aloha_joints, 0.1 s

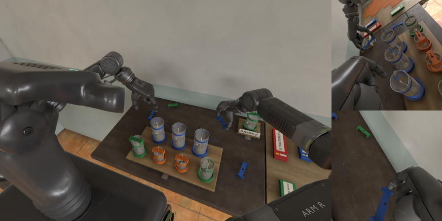R joints 110 51 -110 93 102 -45 4, 555 -203 103, -5 7 -100, 81 59 0, 43, tips 15 6 124, 15 85 125, 6 44 65, -10 41 58, -22 41 53. L joints 89 46 -63 107 104 -78 -17, 430 105 192, 1 0 -100, -18 98 0, 48, tips 15 -4 124, 15 -89 125, 6 -44 74, -10 -41 66, -22 -39 59. Torso joints 255. Base. Camera -5 -198 652, 66 32 -68, 39 -92 -6
[1.545, 0.797, -1.096, 1.874, 1.812, -1.357, -0.301, 0.50, 0.015, -0.004, 0.124, 0.015, -0.089, 0.125, 0.006, -0.044, 0.074, -0.010, -0.041, 0.066, -0.022, -0.039, 0.059, 1.927, 0.890, -1.926, 1.628, 1.782, -0.783, 0.075, 0.45, 0.015, 0.006, 0.124, 0.015, 0.085, 0.125, 0.006, 0.044, 0.065, -0.010, 0.041, 0.058, -0.022, 0.041, 0.053, 0.255, 0.000, 0.000, 0.000]

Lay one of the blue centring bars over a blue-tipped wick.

[1.520, 0.733, -1.127, 1.746, 1.711, -1.319, -0.346, 0.50, 0.015, -0.003, 0.124, 0.015, -0.089, 0.125, 0.006, -0.044, 0.075, -0.010, -0.041, 0.065, -0.021, -0.040, 0.059, 1.931, 0.896, -1.840, 1.603, 1.917, -0.894, -0.141, 0.29, 0.015, 0.015, 0.124, 0.015, 0.078, 0.125, 0.006, 0.045, 0.064, -0.011, 0.042, 0.057, -0.021, 0.040, 0.053, 0.255, 0.000, 0.000, 0.000]
